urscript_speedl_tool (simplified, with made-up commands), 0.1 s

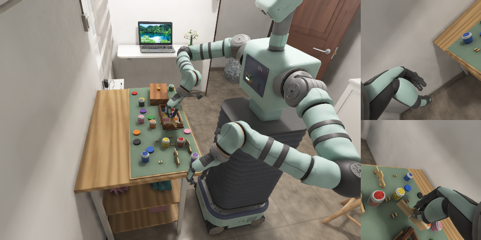R -6 565 776, -4 100 -1, -84 -3 -54, 0, tips 13 32 105, 20 45 106, 5 45 105. L 90 548 407, 0 100 0, 92 0 40, 21, tips 13 -23 105, 20 -56 106, 5 -56 105. Base. Camera 695, 4 60 80, 100 -6 0

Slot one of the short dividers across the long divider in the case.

right: speedl(in_tool([-0.092, -0.058, 0.001, -0.08, 0.00, -0.69]), a=5)
right: rq_move(255)
right: set_thumb([0.000, 0.000, 0.000])
right: set_index([0.000, 0.000, 0.000])
right: set_middle([0.000, 0.000, 0.000])
left: speedl(in_tool([0.000, 0.000, 0.000, 0.00, 0.00, 0.00]), a=5)
left: rq_move(190)
left: set_thumb([0.000, 0.000, 0.000])
left: set_index([0.000, 0.000, 0.000])
left: set_middle([0.000, 0.000, 0.000])
set_base([0.000, 0.000, 0.00])
